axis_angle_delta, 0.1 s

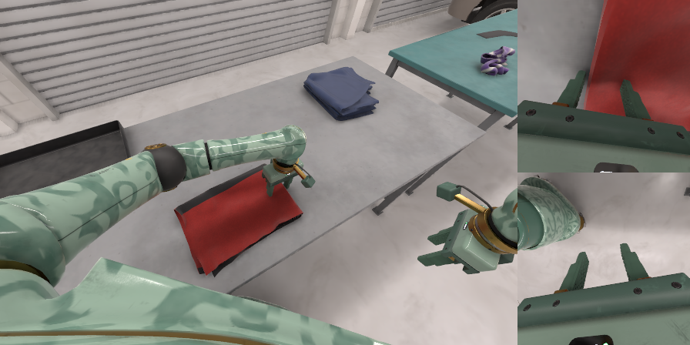R 336 -311 931, 4 8 -100, 86 -51 -1, 50. L 478 40 814, -4 5 -100, -68 73 6, 55. Base. Head 14 54. Camera 131 18 1378, 57 14 -81, 25 -97 0

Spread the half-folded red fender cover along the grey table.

right position: 0.0 0.0 0.0
left position: -0.1 0.0 -0.3; rotation: -0.22 0.98 0.00 0.5; gripper: 5.2
base: 0.0 0.0 0.0
